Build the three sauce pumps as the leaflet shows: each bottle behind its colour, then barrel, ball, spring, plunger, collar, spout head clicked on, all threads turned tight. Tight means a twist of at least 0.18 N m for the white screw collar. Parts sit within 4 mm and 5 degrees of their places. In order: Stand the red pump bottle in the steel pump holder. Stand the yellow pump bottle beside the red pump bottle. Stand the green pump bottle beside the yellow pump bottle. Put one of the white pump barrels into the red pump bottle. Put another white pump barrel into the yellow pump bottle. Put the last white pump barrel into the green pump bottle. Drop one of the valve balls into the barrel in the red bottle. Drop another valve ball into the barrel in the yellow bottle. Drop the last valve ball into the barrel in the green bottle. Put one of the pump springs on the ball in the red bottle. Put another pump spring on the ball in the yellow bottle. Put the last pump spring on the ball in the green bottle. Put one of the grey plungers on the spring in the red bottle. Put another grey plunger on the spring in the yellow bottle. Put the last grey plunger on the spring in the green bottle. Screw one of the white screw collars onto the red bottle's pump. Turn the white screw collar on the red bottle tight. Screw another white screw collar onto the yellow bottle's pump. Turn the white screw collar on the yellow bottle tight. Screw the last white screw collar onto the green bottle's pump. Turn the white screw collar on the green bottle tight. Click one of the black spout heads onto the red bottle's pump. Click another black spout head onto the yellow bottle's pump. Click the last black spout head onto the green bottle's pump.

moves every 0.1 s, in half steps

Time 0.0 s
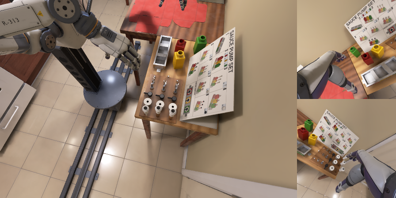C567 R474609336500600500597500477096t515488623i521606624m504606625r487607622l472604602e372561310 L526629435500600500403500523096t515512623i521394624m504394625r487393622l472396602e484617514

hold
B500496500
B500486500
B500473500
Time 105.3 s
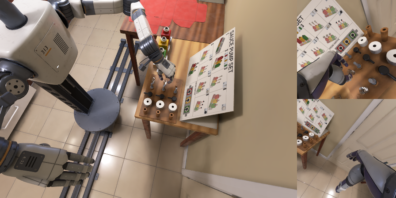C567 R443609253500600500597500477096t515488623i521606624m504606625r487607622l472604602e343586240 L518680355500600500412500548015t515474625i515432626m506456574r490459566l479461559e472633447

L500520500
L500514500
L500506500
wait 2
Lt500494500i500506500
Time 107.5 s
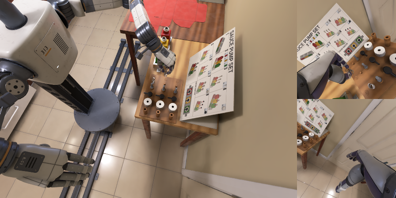C567 R443609253500600500597500477096t515488623i521606624m504606625r487607622l472604602e342586240 L518665359505600497412506548005t515468624i516440625m506456569r490459561l478460556e471626455

L494442594493500488500t500494499i501506499m500500499r500500499l501500499
L495448597494500491500m500500498
L494450598495500490500m500500497r500500498l500500498
L494452598495500490500e437480590
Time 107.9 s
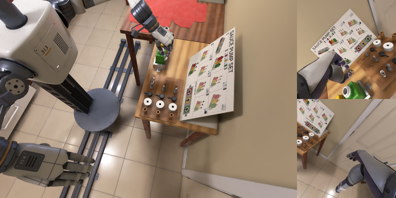C567 R443609253500600500597500477096t515488623i521606624m504606625r487607622l472604602e342586240 L517653378513599493413515547004t515467624i516440626m506456568r490459561l479460555e461623474

L493458603495500490500t500496499i500504498
L494470605494500491500t500497499i500503499m500500501l500500501
L493482607494500491500t500498499i500502499m500500502r500500501
L493498600494500491500t501497499m500500503r500500502l501500502
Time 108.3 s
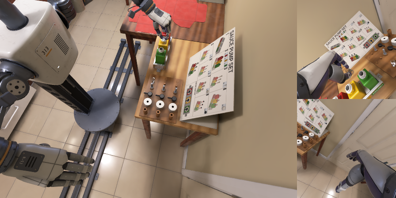C567 R443609253500600500597500477096t515488623i521606624m504606625r487607622l472604602e343587240 L516645402521597488415524546005t515468624i515440626m507456568r490459560l478460555e446621491

L494506587495500490500t501496499i501505499l501500501
L497520556t501494499i501506498m499500500r500499500l501500500
L500528526498502496500m500500498r500500498l500500499
L501522506l500500498
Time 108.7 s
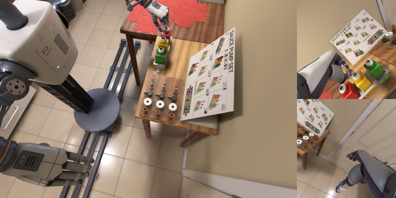C567 R443608253500600500597500477096t515488623i521606624m504606625r487607622l472604602e343586240 L515648414526595485416530546004t515468624i516441625m506456569r490459561l479460556e434622499

Lm500500498r500500498
hold
hold
hold
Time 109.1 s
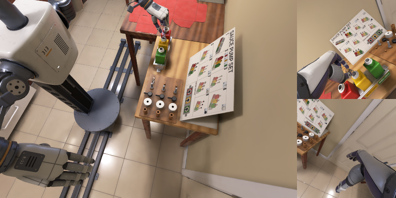C567 R443609253500600500597500477096t515488623i521606624m504606625r487607622l472604602e343586241 L515649414527595485417530546004t515468624i516441625m506456567r490459559l479460554e433622499

hold
hold
L498506499500498496500
L496512500500498493500
L496514500
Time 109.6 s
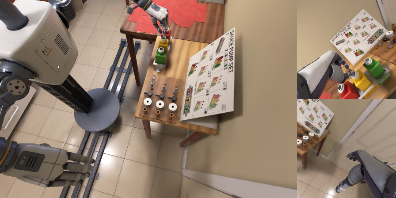C567 R443609253500600500597500477096t515488623i521606624m504606625r487607622l472604602e343586241 L515650414529595485417532545004t515468624i516441625m506456567r490459559l479460554e433622500

L499510502499500497500
L499506502
L496504502
L494504501
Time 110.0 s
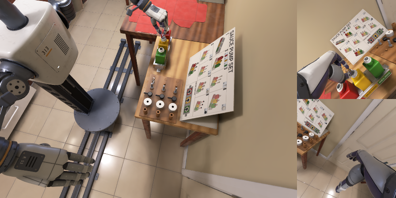C567 R443609253500600500597500477096t515488623i521606624m504606625r487607622l472604602e343586241 L514651414530594485417534545004t515468624i516441625m506456567r490459559l479460554e432622500

L496502502502500501500
L502502501505500508500
L508500498508500517500
L512500493513500525500
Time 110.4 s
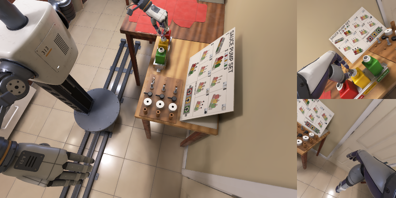C567 R443609253500600500597500477096t515488623i521606624m504606625r487607622l472604602e343586241 L514652415527595487416530546004t515468624i516441625m506456567r490459559l479460554e434622499

L514502490514500526500
L513504492514502523500
L512508493512502522500
L508512495511500516500
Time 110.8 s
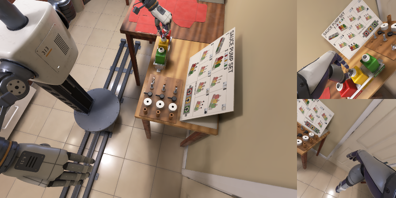C567 R443609253500600500597500477096t515488623i521606624m504606625r487607622l472604602e343586241 L516653413508600497413509549004t515468624i516441625m506456567r490459559l479460554e443622493

L507516497507500512500
L504520498
L501520498
L500514500
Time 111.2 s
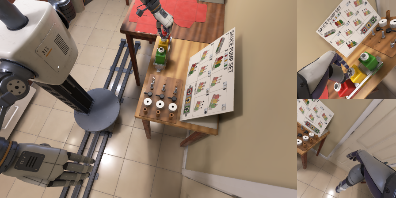C567 R443609253500600500597500477096t515488623i521606624m504606625r487607622l472604602e343586241 L517657413503600500413503549004t515468624i516441625m506456567r490459559l479460554e446623491

hold
hold
hold
hold
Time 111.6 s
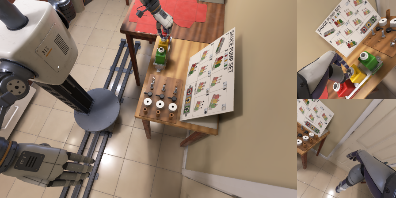C567 R443609253500600500597500477096t515488623i521606624m504606625r487607622l472604602e343586241 L517657413503600500413503549004t515468624i516441625m506456567r490459559l479460554e445623491

hold
hold
hold
hold
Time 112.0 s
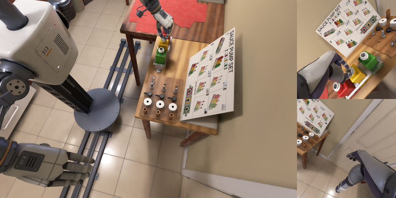C567 R443609253500600500597500477096t515488623i521606624m504606625r487607622l472604602e343586241 L517657413503600500413503549004t515468624i516441625m506456567r490459559l479460554e445623491

hold
hold
hold
hold
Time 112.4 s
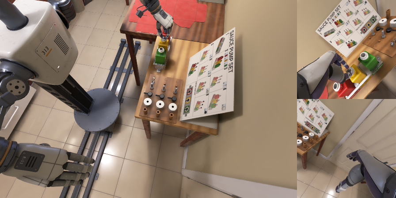C567 R443609253500600500597500477096t515488623i521606624m504606625r487607622l472604602e343586241 L517657413503600500413503549004t515468624i516441625m506456567r490459559l479460554e445623491

hold
Lt500495499i500503500
L500498500t500499500i500501500
Lt500502500i500499500
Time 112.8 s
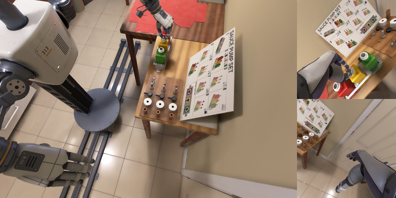C567 R443609253500600500597500477096t515488623i521606624m504606625r487607622l472604602e343586241 L517657413503600500413503549005t515467625i515440626m506456567r490459559l479460554e445623491

L500496500t500504500i500497499
L500484500t500506500i500495500
L499470497t500506500i499493500m500501503r500500502l500500502
L496462483t500504500m500500505r500500503l500501504
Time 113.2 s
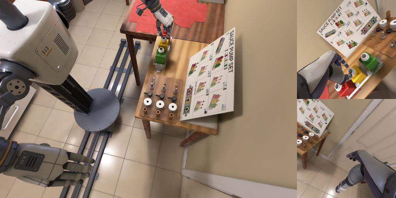C567 R443609253500600500597500477096t515488623i521606624m504606625r487607622l472604602e343586241 L517655413503600500413503549011t515472625i516436625m506456567r490459559l479460554e446622491

L490468465t500501500m500500505r500500504
L481484433501498503500m500500504l501501503e537488469
L475506410m500500502r500500502
L474528397m500500502r500500502l500500502
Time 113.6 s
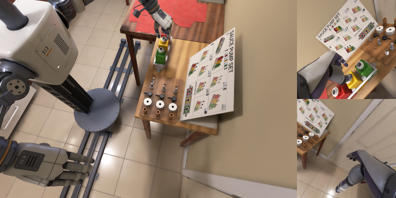C567 R443609253500600500597500477096t515488623i521606624m504606625r487607622l472604602e343586241 L514650404502600500412502548015t515474625i515432625m506457573r490459563l479461558e452620485

L473544399l500500501
L471552401499500502500
L470556402r500501501
L472556403501500503500e545520431
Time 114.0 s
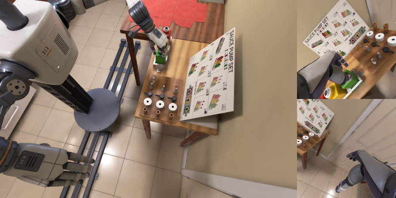C567 R443609253500600500597500477096t515488623i521606624m504606625r487607622l472604602e343586241 L508659383501600500412501548015t515474625i515432625m506457574r490459565l479461559e462625472

L474554404
L476556408
L476558415
L484552444
